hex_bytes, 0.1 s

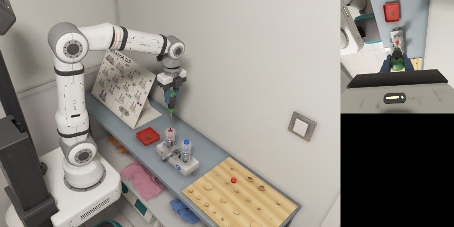R 20 711 1002, 0 100 -2, 79 1 61, 31. Base. Camera 1873, 1 62 79, 100 -2 0

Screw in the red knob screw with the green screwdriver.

800801800816803AC5CDD800800800
